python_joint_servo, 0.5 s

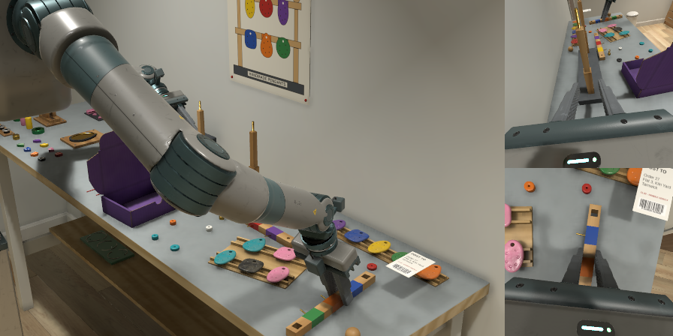R joints 7 71 -42 96 59 -37 -169, 498 -539 19, 39 9 -91, 23 -97 0, 25. L joints 25 49 -39 85 -66 62 -84, 565 230 126, 10 -86 -50, -99 -12 0, 42. Torso joints 874. Base. Camera -296 -1435 826, 50 77 -40, 83 -55 -2
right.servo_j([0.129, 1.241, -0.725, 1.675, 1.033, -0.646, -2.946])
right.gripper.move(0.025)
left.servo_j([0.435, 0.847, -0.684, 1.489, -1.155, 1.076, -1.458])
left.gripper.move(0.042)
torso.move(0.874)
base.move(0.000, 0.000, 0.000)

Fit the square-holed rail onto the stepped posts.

right.servo_j([0.139, 1.341, -0.698, 1.826, 1.078, -0.671, -2.889])
right.gripper.move(0.017)
